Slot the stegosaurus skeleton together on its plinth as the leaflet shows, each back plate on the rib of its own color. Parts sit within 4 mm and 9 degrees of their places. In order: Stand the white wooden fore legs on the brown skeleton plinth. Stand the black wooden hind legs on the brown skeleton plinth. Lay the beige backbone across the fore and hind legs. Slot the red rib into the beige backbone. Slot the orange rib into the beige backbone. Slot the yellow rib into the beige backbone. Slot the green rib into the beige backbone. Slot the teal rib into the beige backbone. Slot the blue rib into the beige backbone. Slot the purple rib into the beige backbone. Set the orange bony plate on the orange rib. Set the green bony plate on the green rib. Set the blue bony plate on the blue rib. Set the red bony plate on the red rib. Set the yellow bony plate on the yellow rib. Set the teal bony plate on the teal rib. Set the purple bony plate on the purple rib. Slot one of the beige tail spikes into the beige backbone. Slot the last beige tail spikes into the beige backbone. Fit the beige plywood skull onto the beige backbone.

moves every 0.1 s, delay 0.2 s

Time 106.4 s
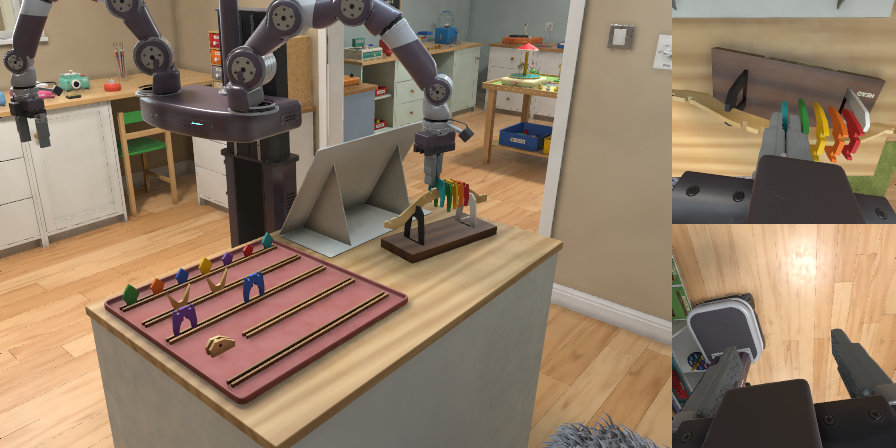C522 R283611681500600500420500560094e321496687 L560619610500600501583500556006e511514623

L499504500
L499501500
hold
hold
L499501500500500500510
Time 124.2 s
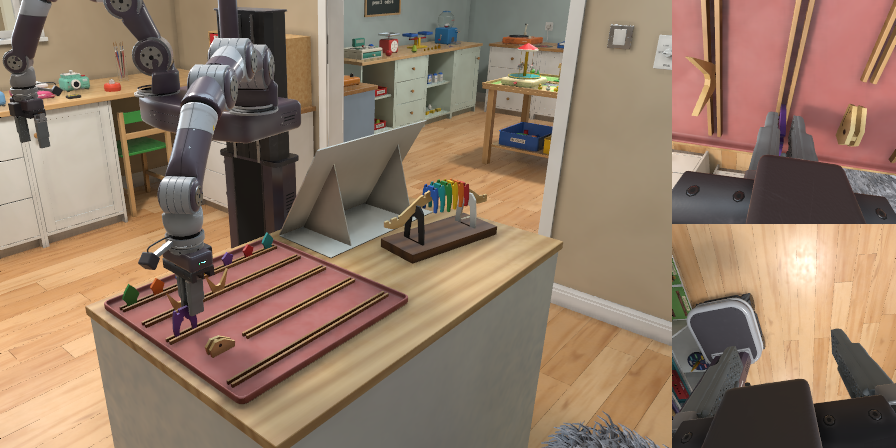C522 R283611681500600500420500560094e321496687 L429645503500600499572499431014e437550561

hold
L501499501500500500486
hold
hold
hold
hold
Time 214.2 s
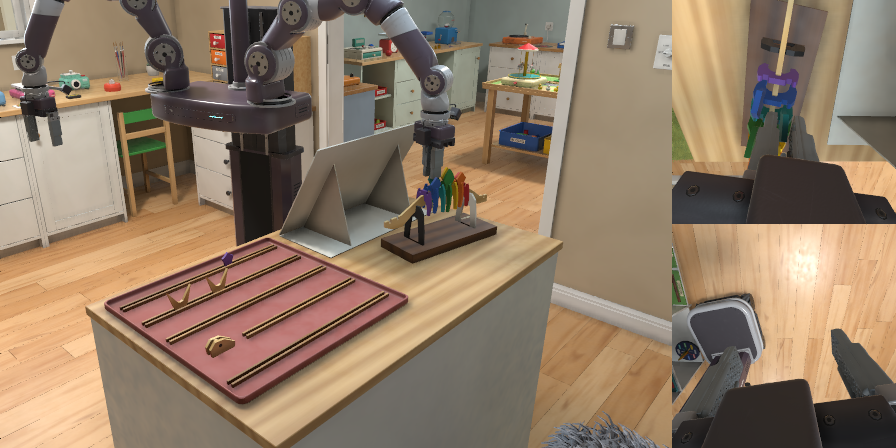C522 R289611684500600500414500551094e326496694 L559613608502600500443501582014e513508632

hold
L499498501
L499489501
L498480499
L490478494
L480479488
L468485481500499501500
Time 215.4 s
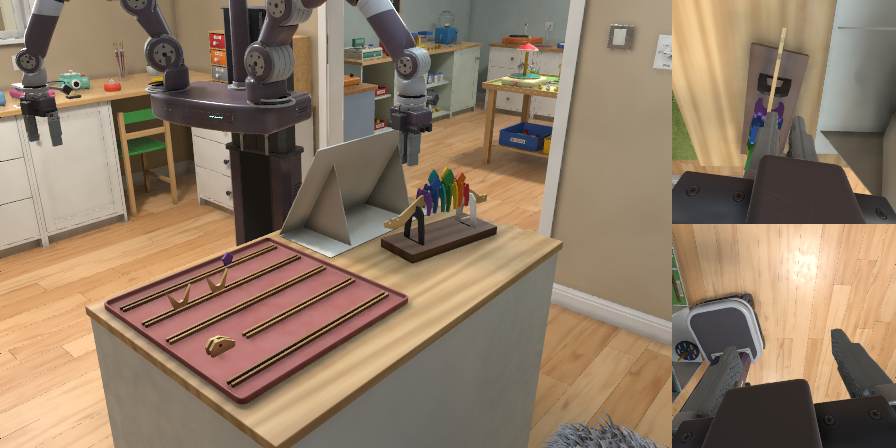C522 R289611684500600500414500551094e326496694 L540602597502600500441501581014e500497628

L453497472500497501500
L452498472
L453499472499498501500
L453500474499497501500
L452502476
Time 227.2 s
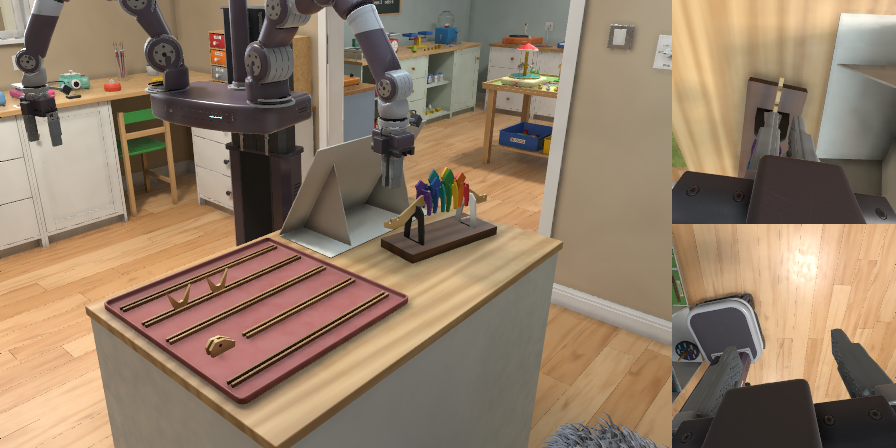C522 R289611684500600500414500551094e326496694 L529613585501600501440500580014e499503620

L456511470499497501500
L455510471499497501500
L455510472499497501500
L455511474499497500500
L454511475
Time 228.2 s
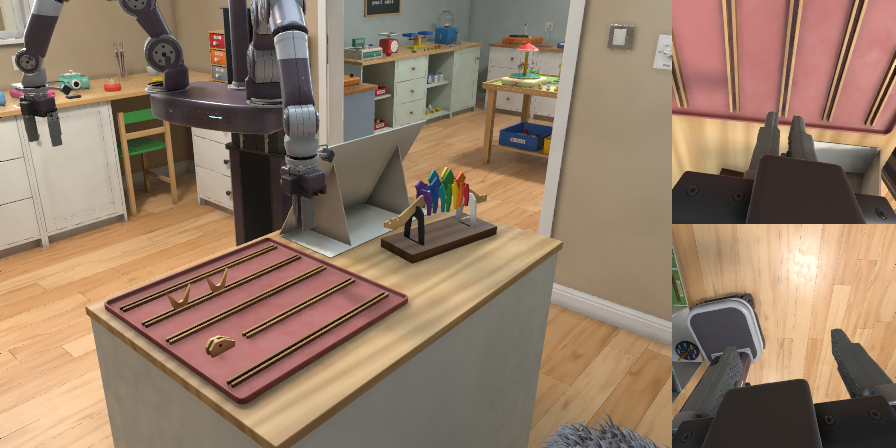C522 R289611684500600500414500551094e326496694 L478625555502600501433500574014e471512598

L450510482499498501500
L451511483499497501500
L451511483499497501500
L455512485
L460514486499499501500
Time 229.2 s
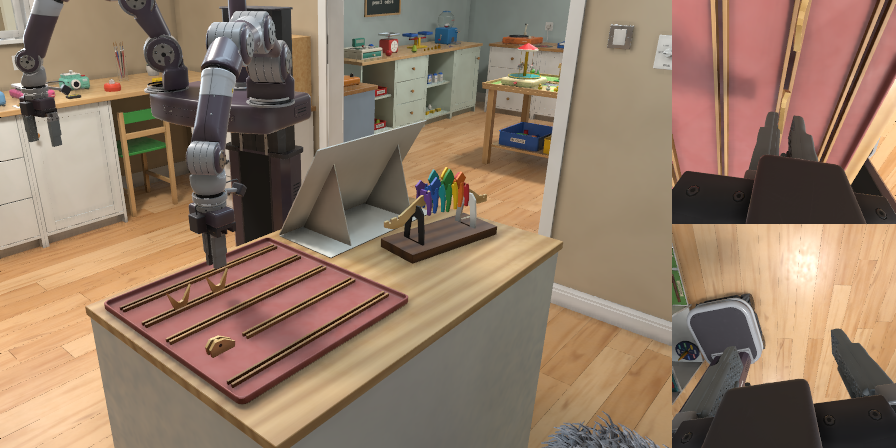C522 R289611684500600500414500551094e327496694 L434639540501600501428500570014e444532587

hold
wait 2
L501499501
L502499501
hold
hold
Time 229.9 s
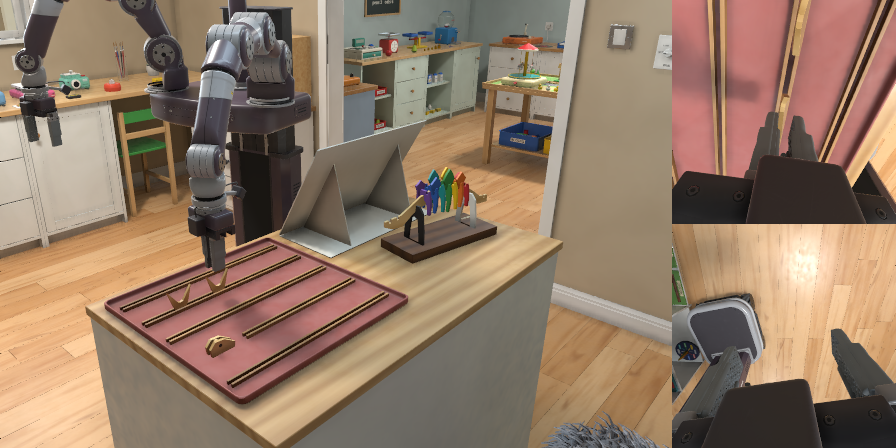C522 R289611684500600500414500551094e327496694 L434640540500600500428500570014e443533587

hold
L501506500
L501512500499499501500
L501515500
L501516501500500500500
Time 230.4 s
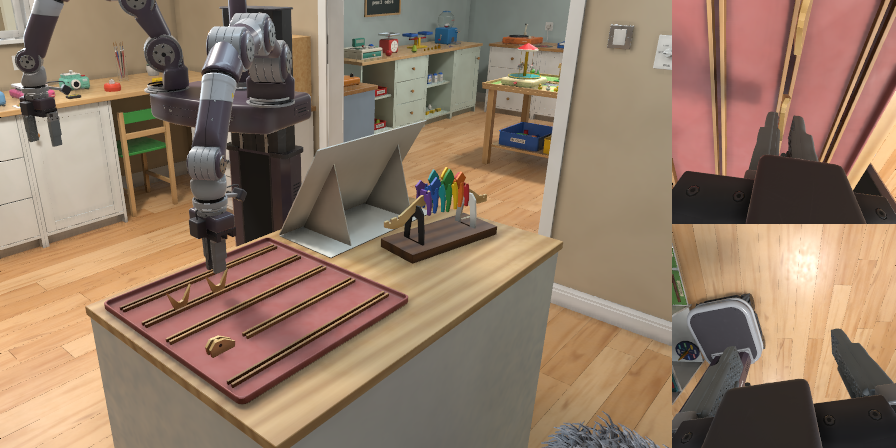C522 R289611684500600500414500551094e327496694 L434642540500600500428500570014e443534587

L500514501
L500511501
L501506501
hold
hold
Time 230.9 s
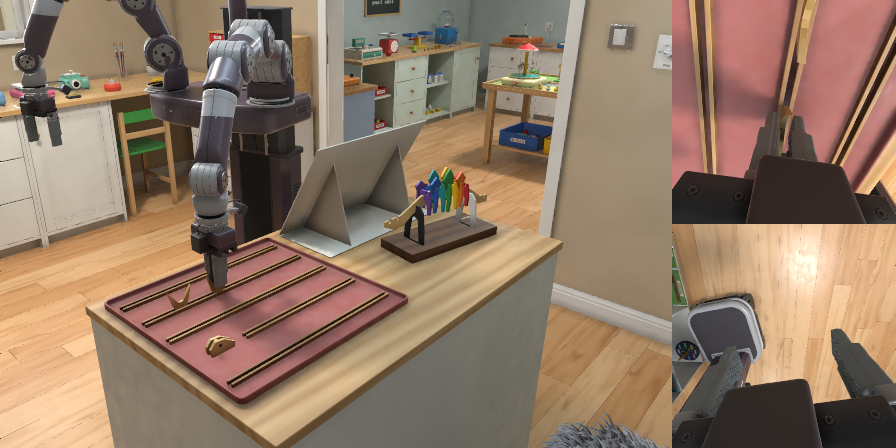C522 R289611684500600500414500551094e327496694 L434650540500600500428500569014e443541586

L500499501500500500486
hold
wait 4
L501498501
L501490501
L503480501
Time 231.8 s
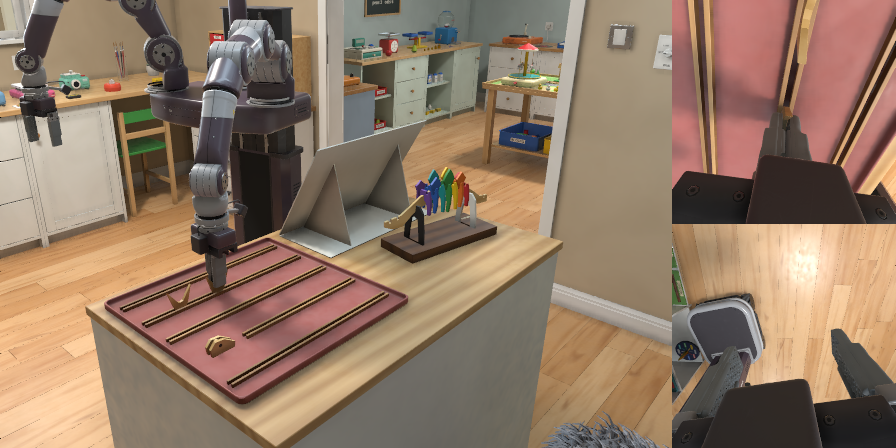C522 R289611684500600500414500551094e327496694 L434650540500600500428500569005e443541585

L515476502500498500500
L529477503500494500500
L540482504500489500500
L548487504501485500500
L549489504501483500500
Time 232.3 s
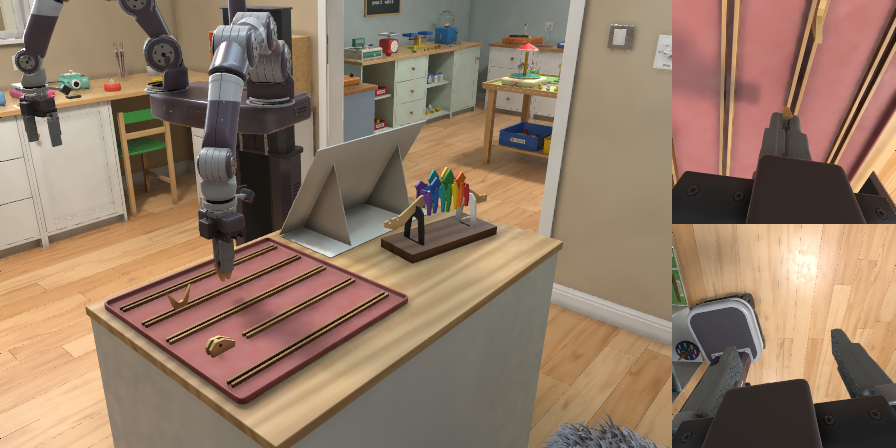C522 R289611684500600500414500551094e327496694 L440641540500600499425500566005e448532587

L550490505500482499500
L550490508500482499500
L549491510501482499500
L548490513501481499500
L548490515500481499500
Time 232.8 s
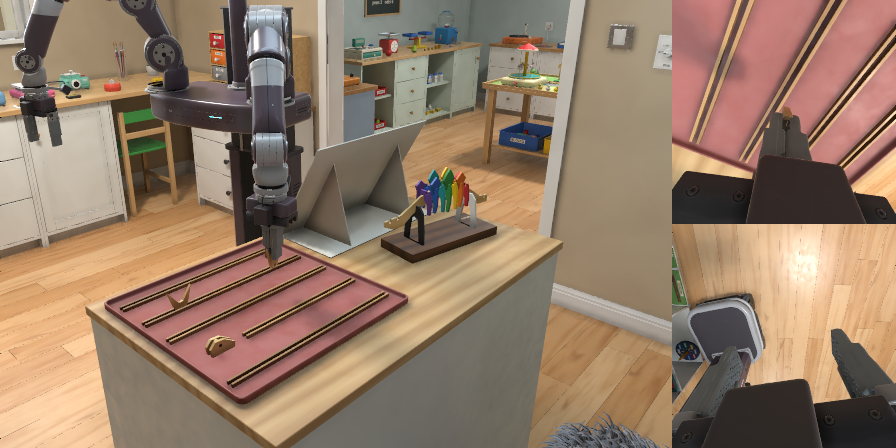C522 R289611684500600500414500551094e326496694 L467635542499600499408500539005e464526589

L547490518500482500500
L545490521501482500500
L544490525501481499500
L543489527500481499500
L540490530501482500500
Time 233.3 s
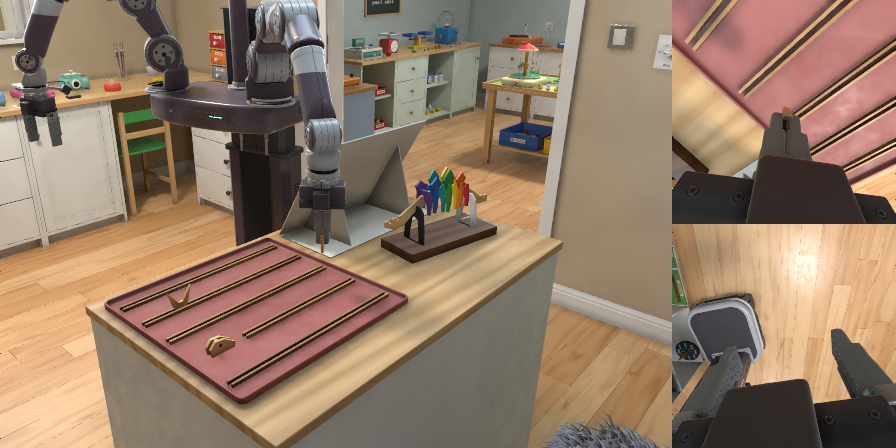C522 R289611684500600500414500551094e326496694 L493630551499600500400499505005e480521595

L538490531501482500500
L537490533501482499500
L535491536501482499500
L534491537501482500500
L533491538501482500500
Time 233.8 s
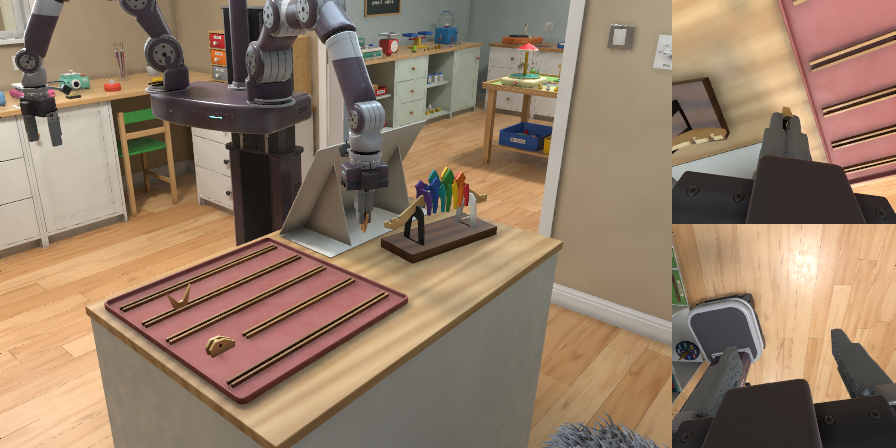C522 R289611684500600500414500551094e326496694 L516624566500600500405500470005e492514605

L531494536501486499500
L528499532500491499500
L519505522500495500500
L510509512
L504507505
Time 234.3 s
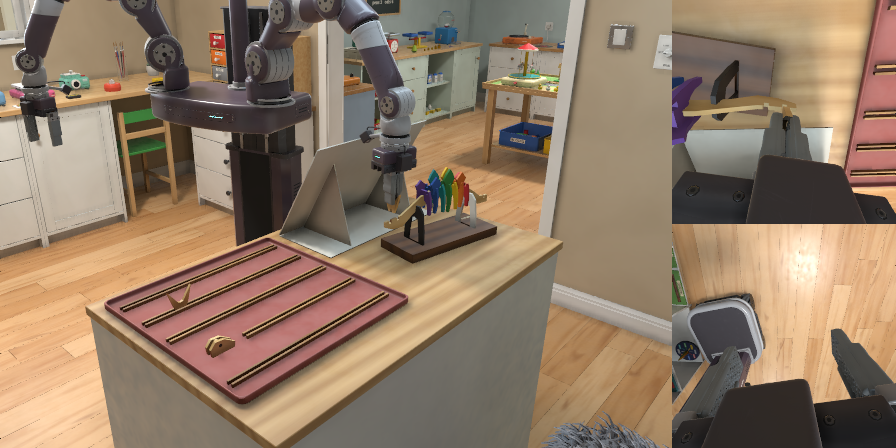C522 R289611684500600500414500551094e326496694 L534621585500600499417500445005e502510617

hold
hold
hold
hold
hold
L500499500
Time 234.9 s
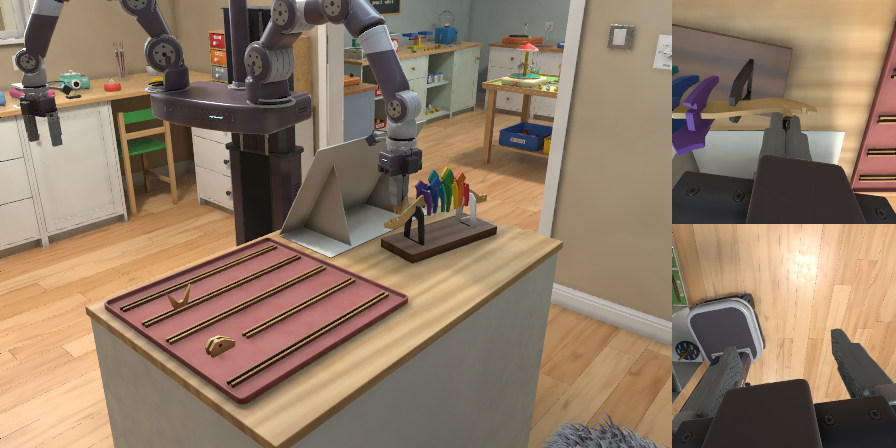C522 R289611684500600500414500551094e326496694 L536624588500600500418500443005e505512618

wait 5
L499499501
hold
hold
hold
L500501500500499499500
L500503499
L499504500
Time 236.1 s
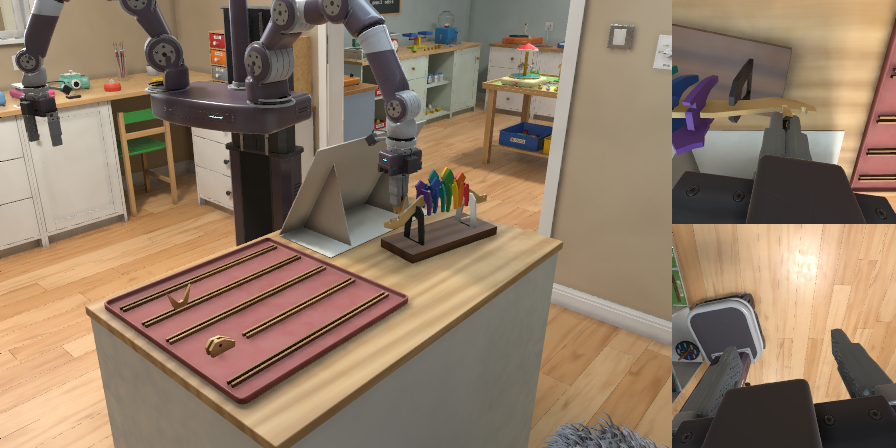C522 R289611684500600500414500551094e326496694 L536624588500600500418500443005e505512618

L500504501
L500503501
L500502501
L499501501
hold
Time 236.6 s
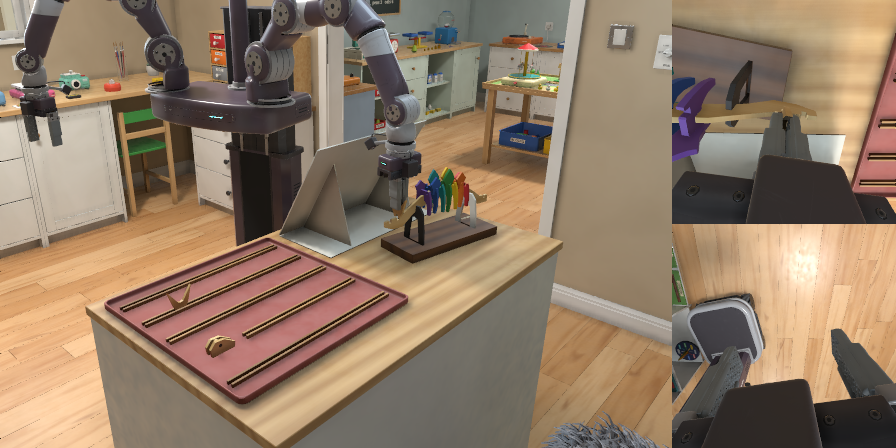C522 R289611684500600500414500551094e326496694 L536626588501600500418500443005e505514617

hold
hold
L500501501501501500500
L500503501
L500504501
L500503500
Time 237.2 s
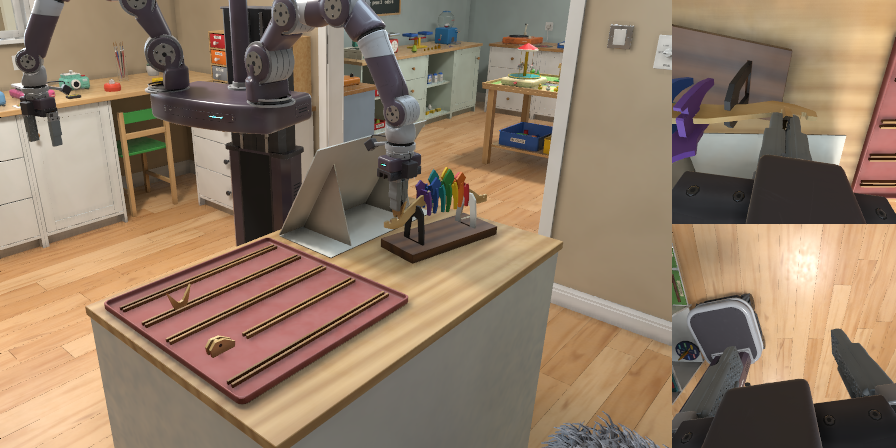C522 R289611684500600500414500551094e326496694 L536627588501600501418501443005e505514617

L500503501
L500503501
hold
hold
hold
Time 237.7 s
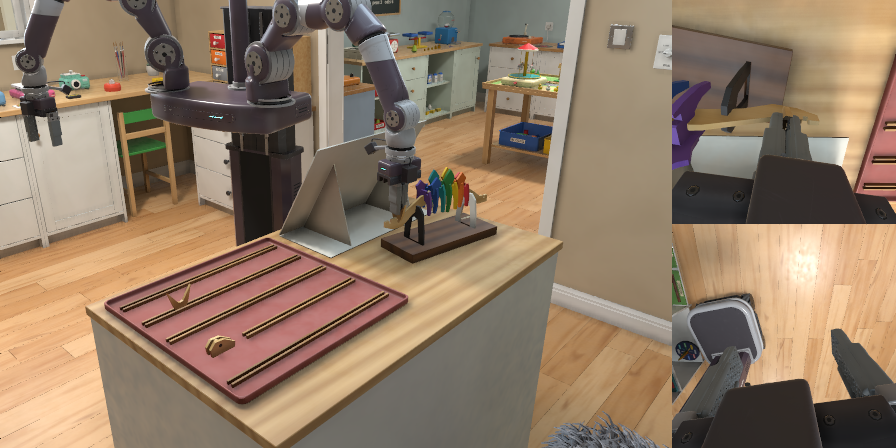C522 R289611684500600500414500551094e326496694 L536629588501600501418501443005e506516616

L500500501500500500510
L500500501500500500509
hold
hold
hold
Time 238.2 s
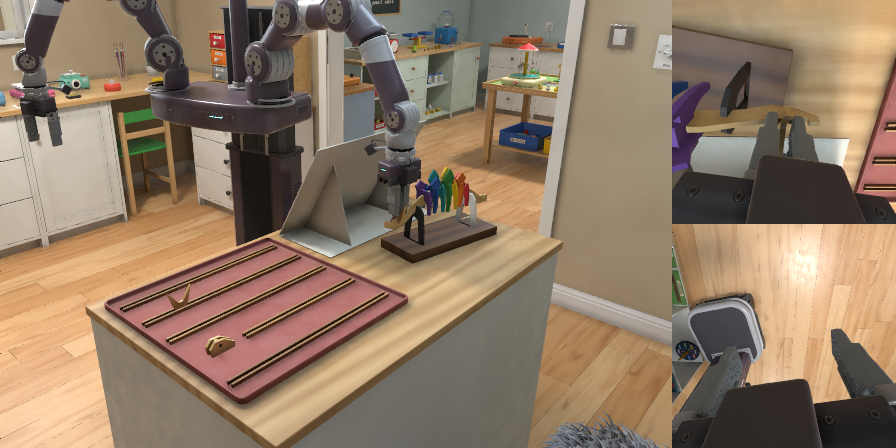C522 R289611684500600500414500551094e326496694 L536630588501600501418501443014e506517616

hold
L500493500
L500483500
L498476500
L495474498500501500500
L488477490500504500500
L477483481500508500500
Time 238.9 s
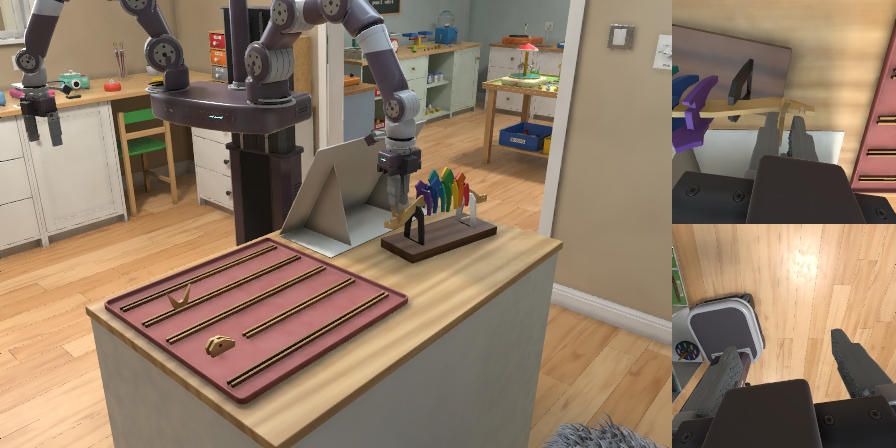C522 R289611684500600500414500551094e326496694 L536622588501600501417501444014e504512617

L470488474500512500500
L466493471500516501500
L465496471500518501500
L466497473500517501500
L465498474500517501500
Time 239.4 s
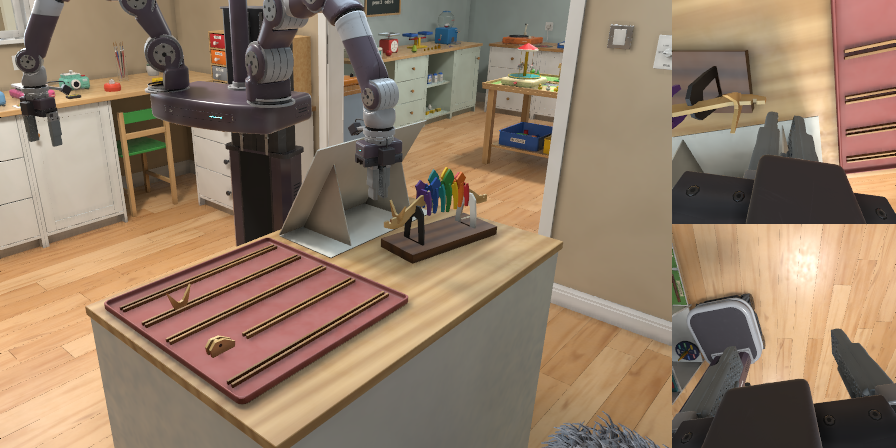C522 R289611684500600500414500551094e326496694 L521615575501600501407501463014e494506613

L463499475499518501500
L462500477499518501500
L461502480499517501500
L459504484500517501500
L458506488500518501500
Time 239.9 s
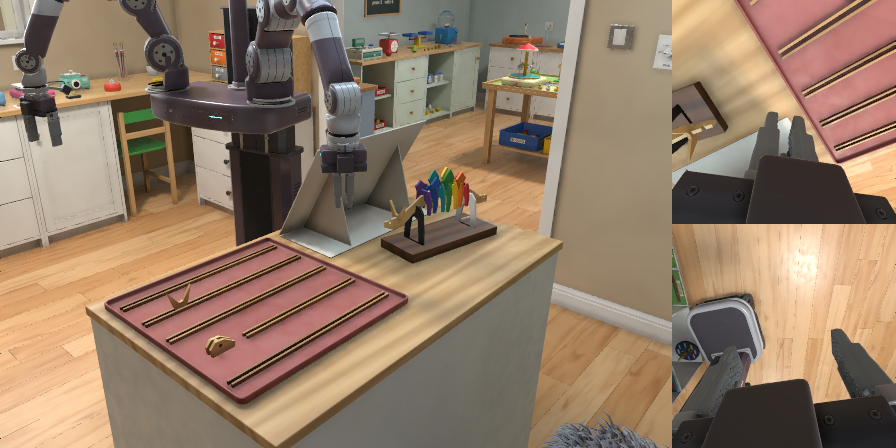C522 R289611684500600500414500551094e326496694 L500614561501600501400501496014e483506605

L458508494499518501500
L458510500499517501500
L459513506500517501500
L461516512500518501500
L466519515500516501500
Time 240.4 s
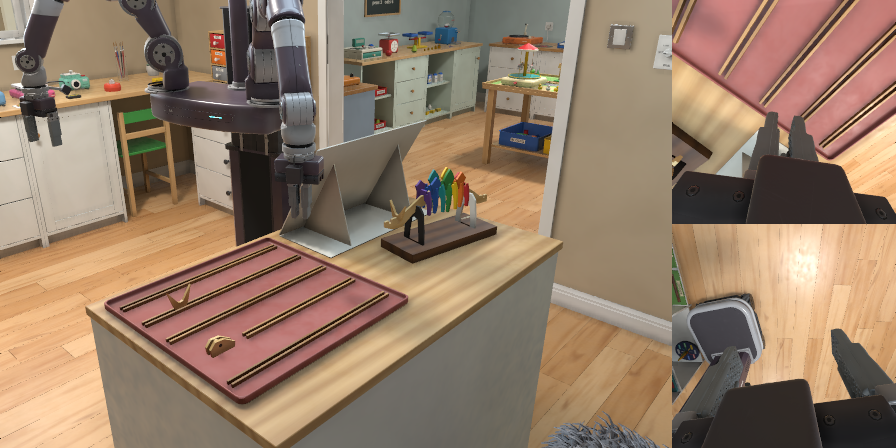C522 R289611684500600500414500551094e327496694 L477619557501600500404501529014e470508600

L472524515500513501500
L481524511499509501500
L490520506
L497513503500501500500
hold
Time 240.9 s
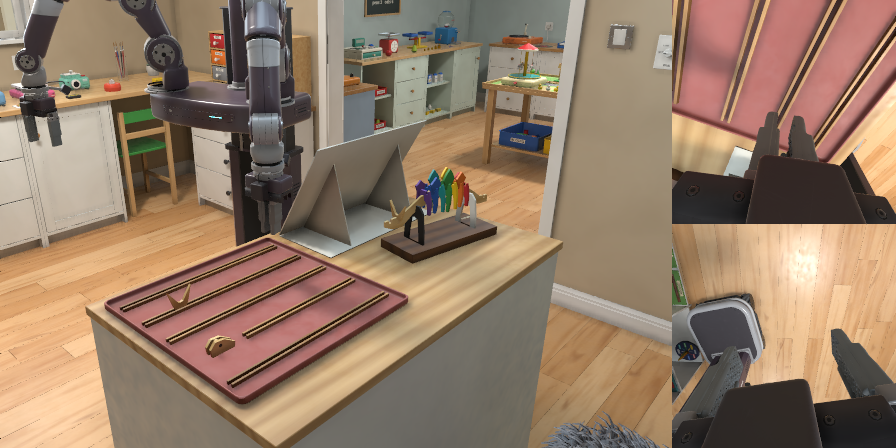C522 R289611684500600500414500551094e327496694 L461631564500600500414500551014e461513598

hold
hold
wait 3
L501500500
hold
hold
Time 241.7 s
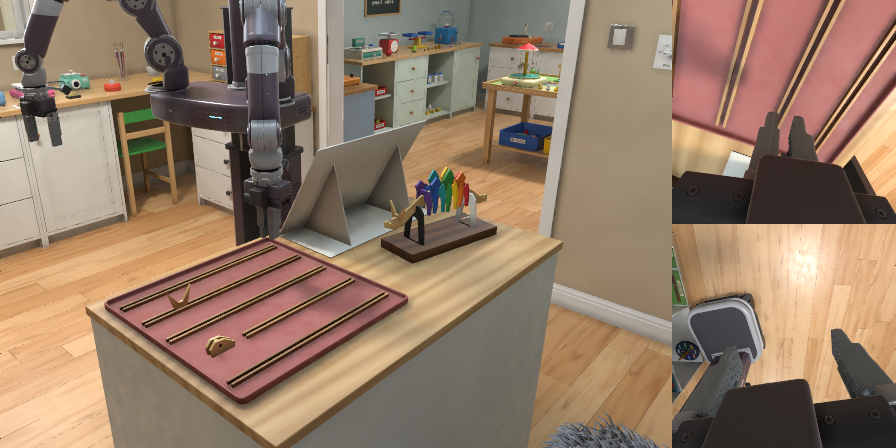C522 R289611684500600500414500551094e326496694 L461634564500600500414500551014e460515596

hold
B503501497
B514505488
B529509475
B541512465
B550515458
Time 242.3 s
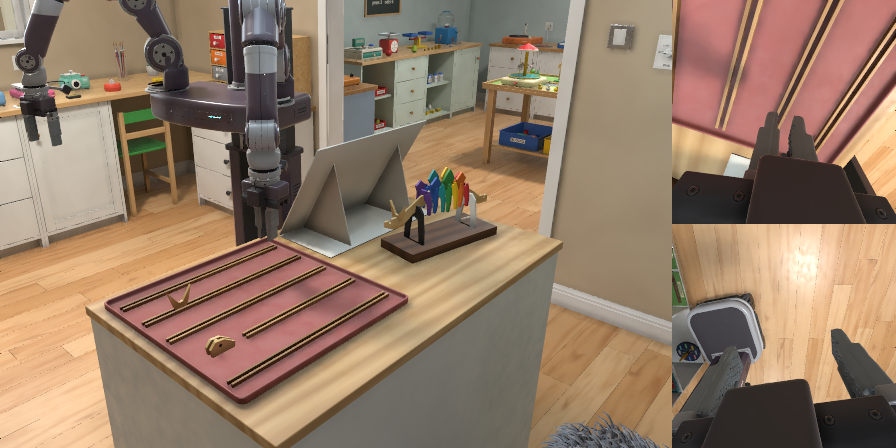C522 R288611684500600500415500552094e326496693 L459633562500600500415500553014e458515593

B552516456
B549514458
B542512463
B530509474
B516505486
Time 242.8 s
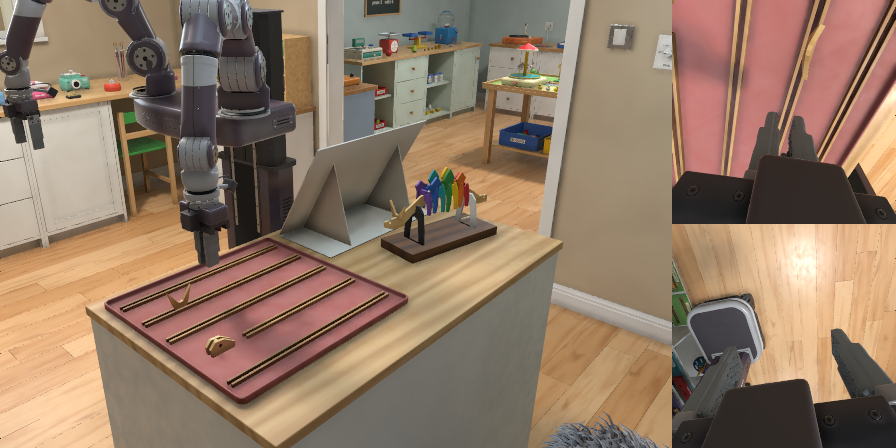C522 R280611677500600500424500565094e319496682 L429634530501600501424500565014e434515563

hold
hold
L501498502
hold
hold
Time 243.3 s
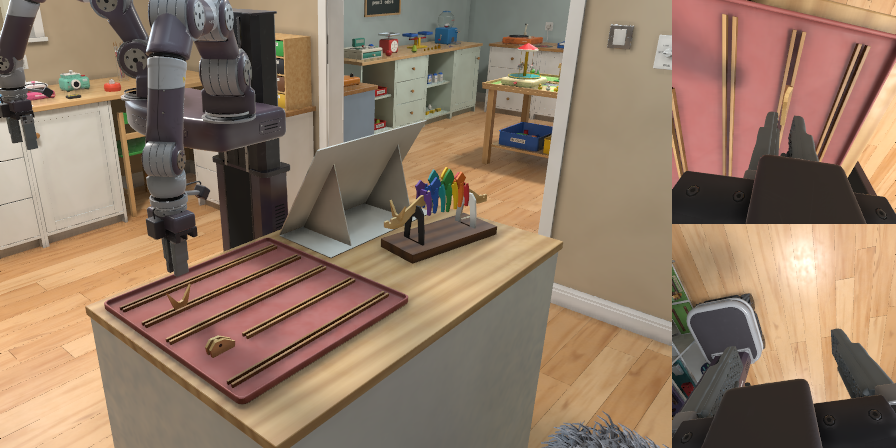C522 R277611678500600500427500569094e316496679 L419634523500600500428500569014e425515554

hold
hold
hold
hold
L500500501
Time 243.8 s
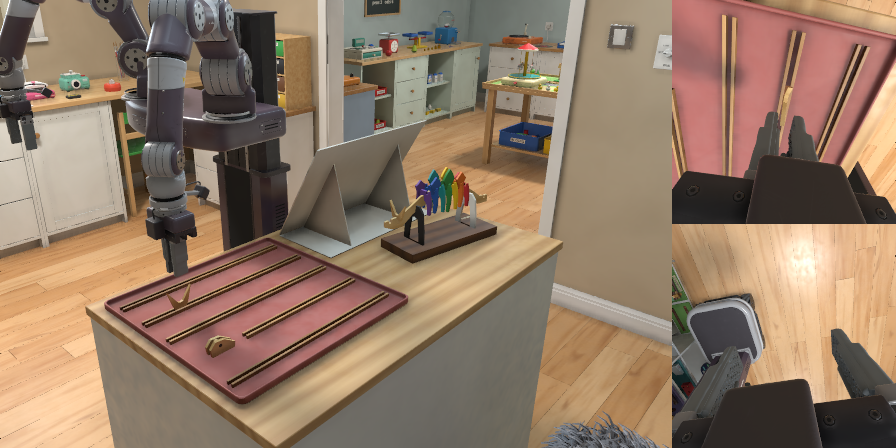C522 R277611677500600500427500569094e316496679 L418634522501600500428500569014e425515554

L498506501
L496513503
L497514503500501500500
L499511502
L501506501
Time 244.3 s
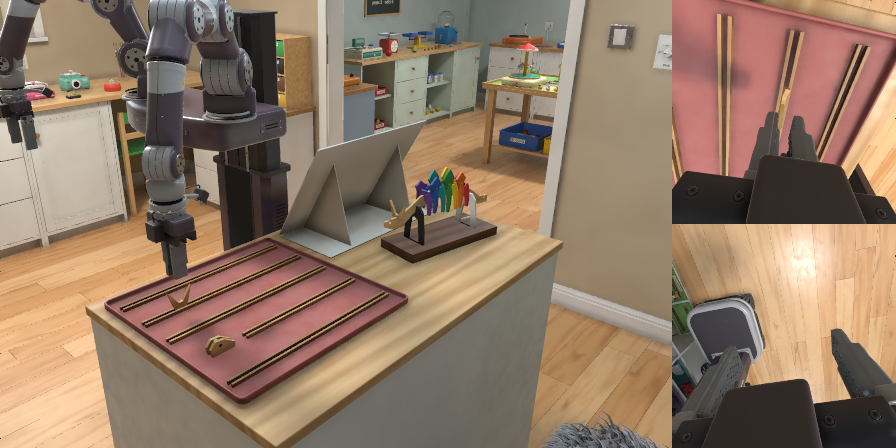C522 R277611677500600500427500569094e316496679 L417637523501600501428500569014e424518553

L501501500
hold
hold
L501506499499500501500
L502512497
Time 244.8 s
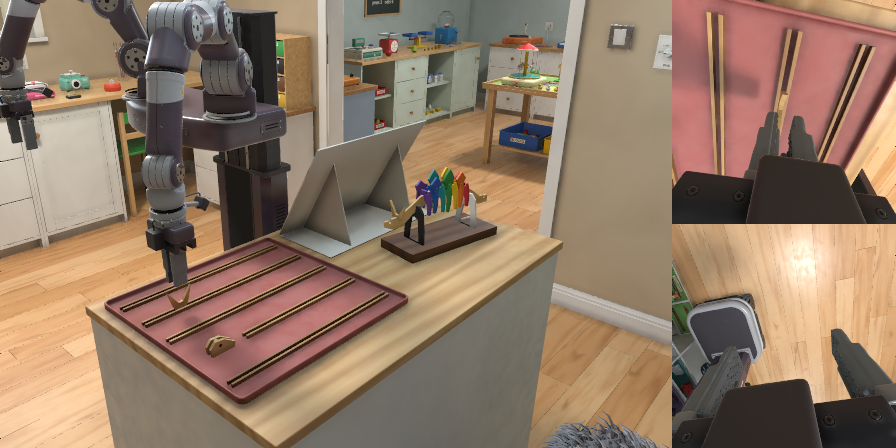C522 R277611677500600500427500569094e316496679 L417640523501600501428500570014e423520552

L502515498
L501516500
L501515501
L501512501
L501506501
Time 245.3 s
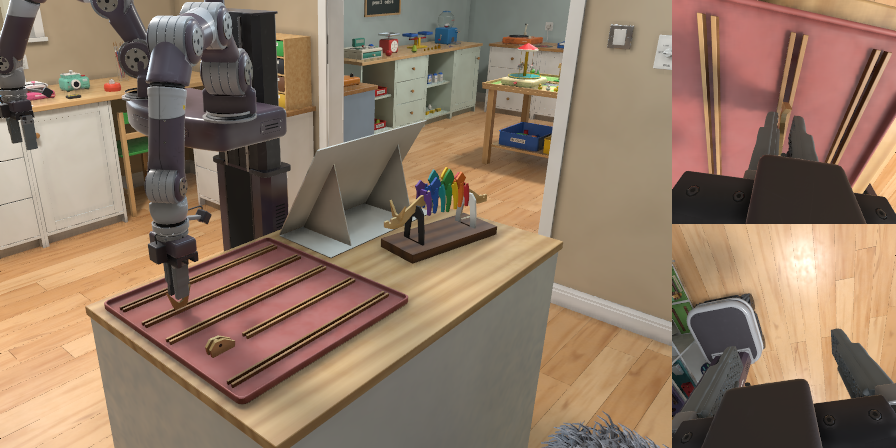C522 R277611677500600500427500569094e316496679 L418648522500600500428500570014e424526550

hold
hold
L500500501499500500486
hold
hold
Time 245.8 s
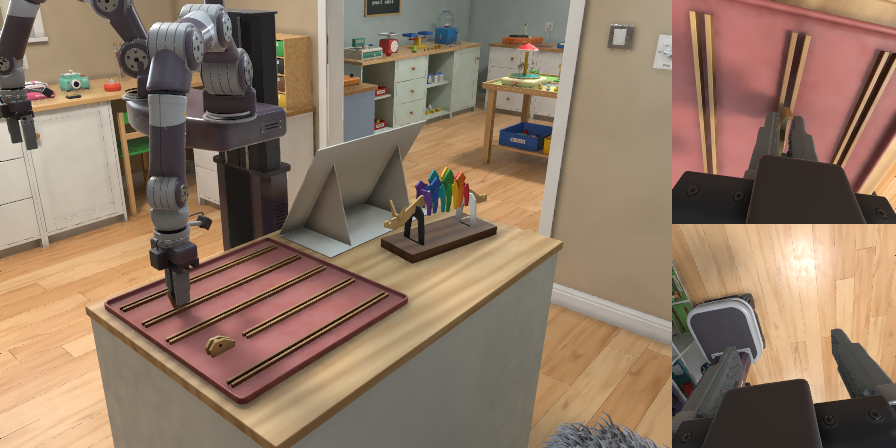C522 R277611677500600500427500569094e316496679 L418650522500600500428500570013e424529549

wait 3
L501498500
L501490500
L502481501
L512476506500498500500
L525475511501496500500
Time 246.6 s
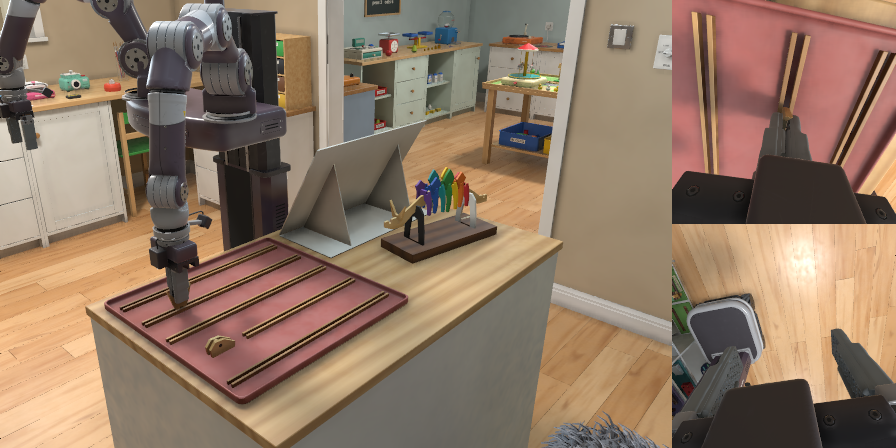C522 R277611677500600500427500569094e316496679 L418649522500600499428501570005e424527550

L536478515501492500500
L542482518501488500500
L546485519501485500500
L547486520501483499500
L548486520500482499500
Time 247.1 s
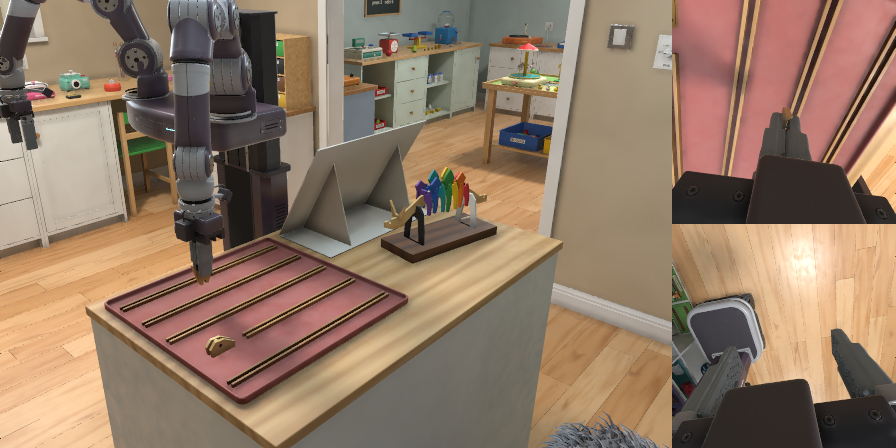C522 R277611677500600500427500569094e316496679 L432637528499600499420500561005e434515555

L548486520500483499500
L548486521501483499500
L548486521501483499500
L547486520501483499500
L548486520501482499500
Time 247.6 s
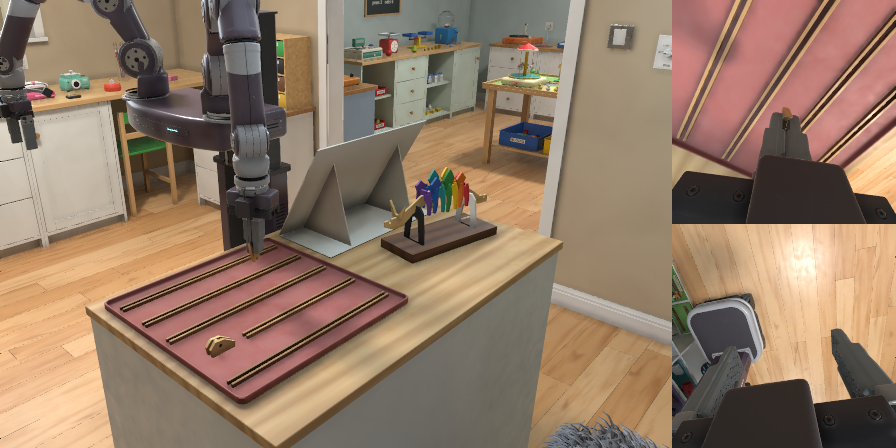C522 R277611677500600500427500569094e316496679 L459629538499600499405500532005e452507563

L548487521501482499500
L547488523501483499500
L547489524501483499500
L546491525501483499500
L545493527501483500500
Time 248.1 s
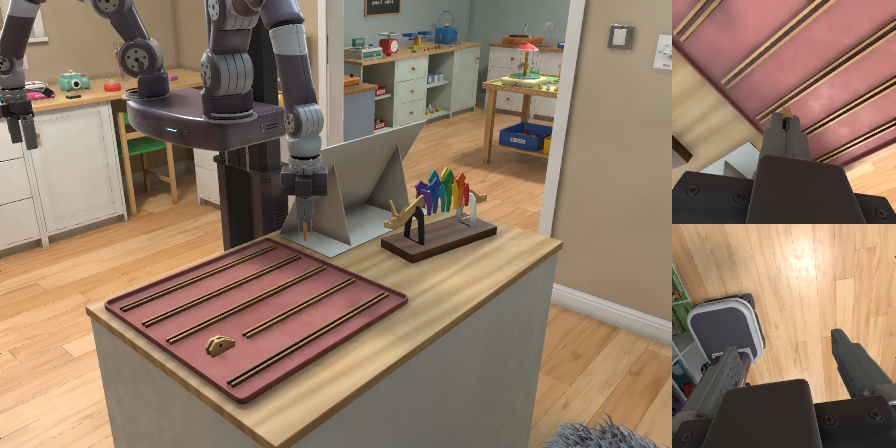C522 R277611677500600500427500569094e316496679 L485622549500600499400500499005e468502575

L545494529501482500500
L544496531501482499500
L542498533501483499500
L540501534501484499500
L539504535501484499500
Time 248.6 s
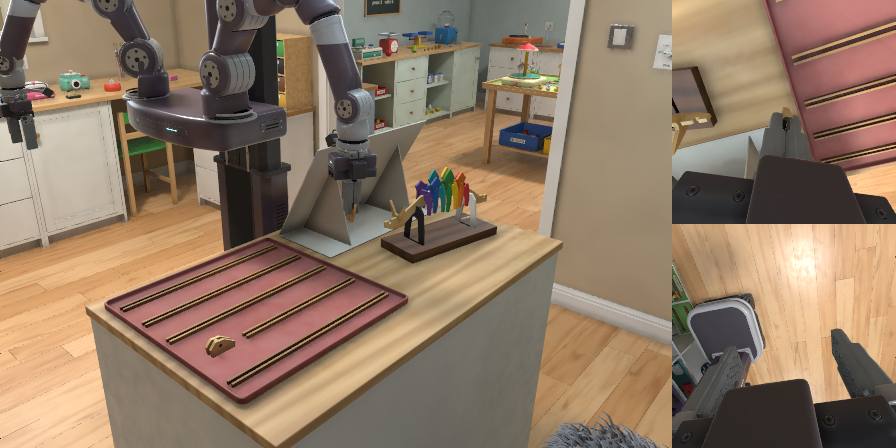C522 R277611677500600500427500569094e316496679 L510618564499600500406499466005e481502586

L533507533501488499500
L528510528500493499500
L518513518500496499500
L509513509
L503508503
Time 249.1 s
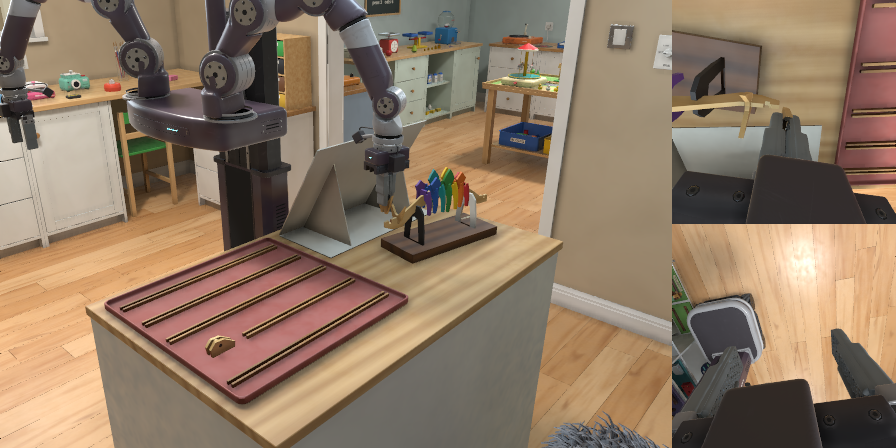C522 R277611677500600500427500569094e316496679 L529621582499600499417499445005e492507597

L500502501
hold
hold
hold
hold
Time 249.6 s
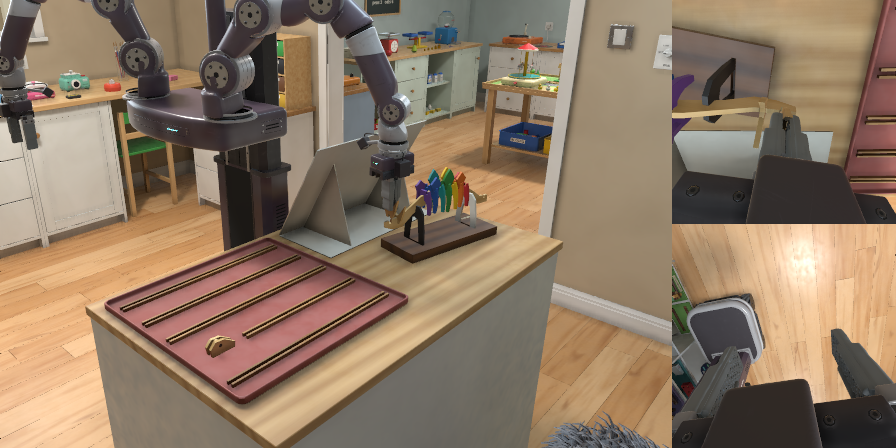C522 R277611677500600500427500569094e316496679 L532625584500600500418500443005e495510598

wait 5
L499499500
L498499499
hold
hold
hold
L501502501
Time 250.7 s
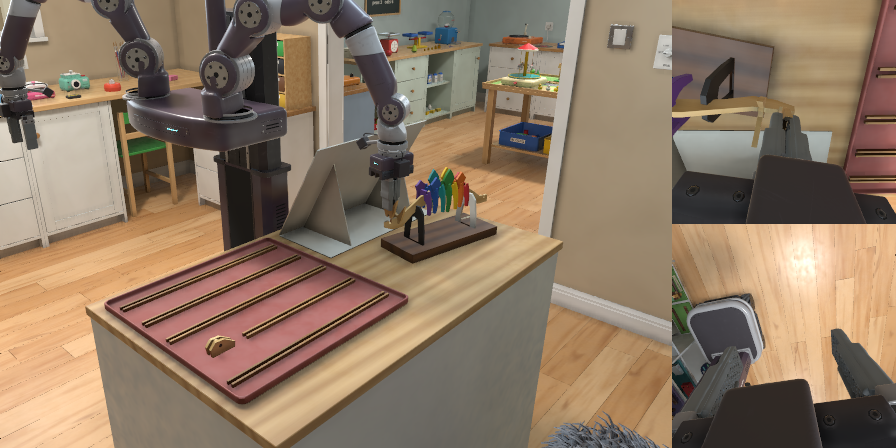C522 R277611677500600500427500569094e316496679 L531625584500600500418500443005e494510598

L502504502
L501505502500500499500
L500504501
L499503500
L499502500
L499501500
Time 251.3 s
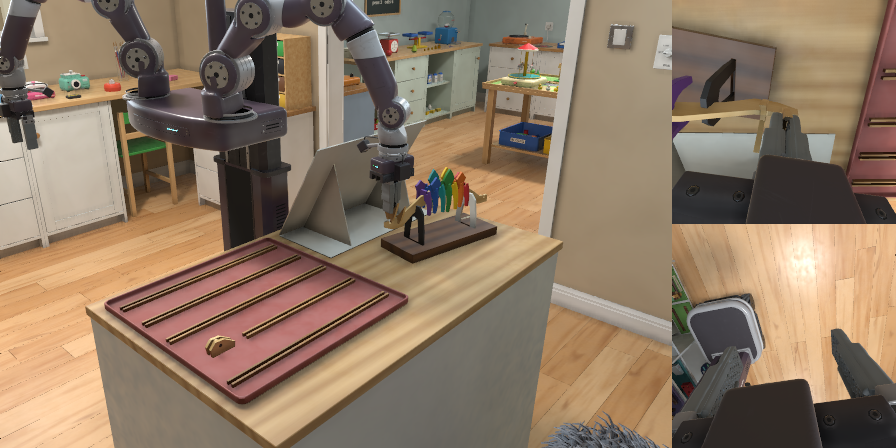C522 R277611677500600500427500569094e316496679 L532627585501600500418501443005e495512598

L500500500
hold
hold
L499501500
L499503500501500500500
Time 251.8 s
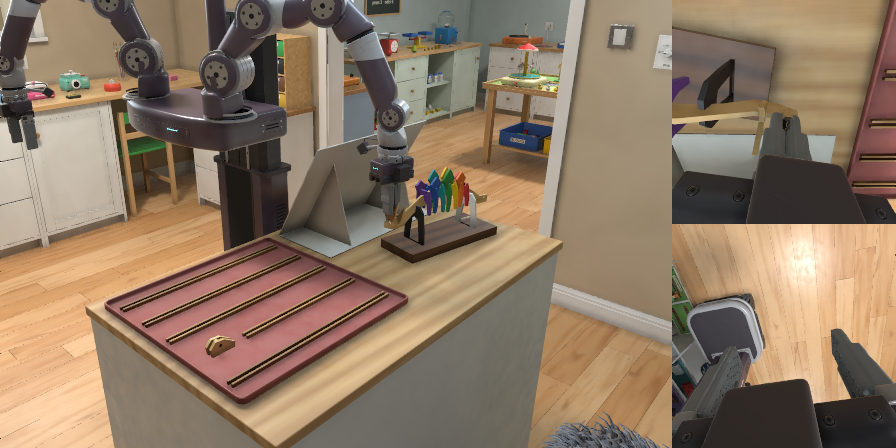C522 R277611677500600500427500569094e316496679 L532628585501600500418501443005e496513597

L499503500
L500503500
L500504500
L500503500
L499502500
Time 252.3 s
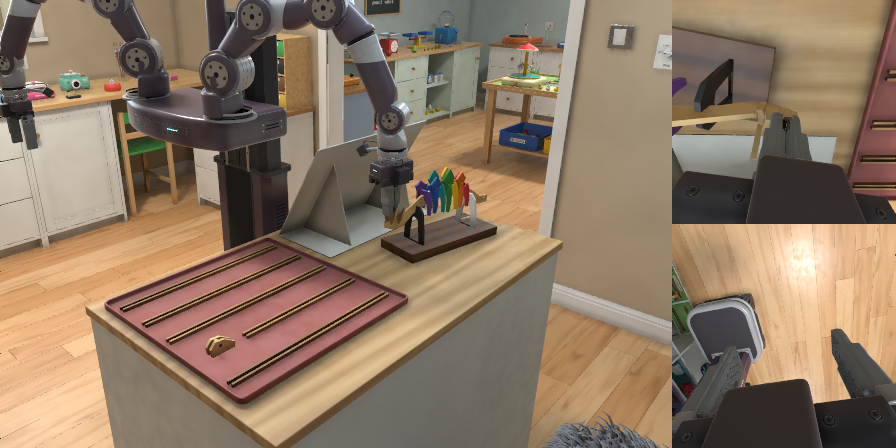C522 R277611677500600500427500569094e316496679 L532629584501600501418501443005e496514597

L499500500
hold
hold
L500499500500500500510
L500499500500500500509
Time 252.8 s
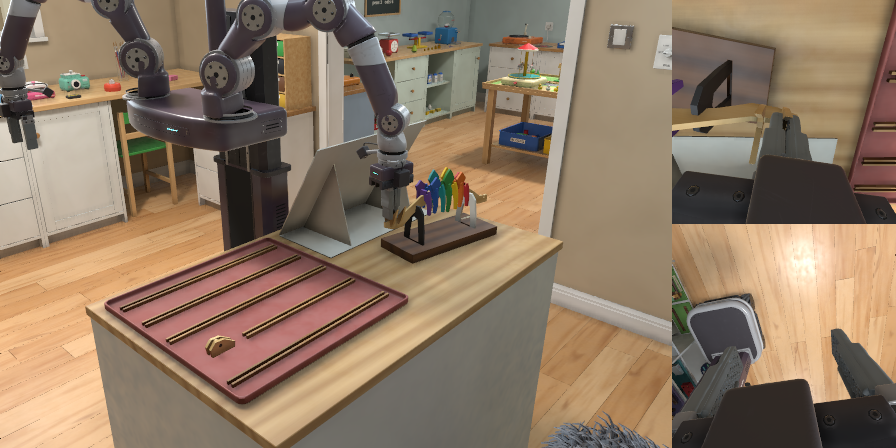C522 R277611677500600500427500569094e316496679 L532630584501600501418501443005e497515597

hold
hold
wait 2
L499498500
L499489500
L499480500
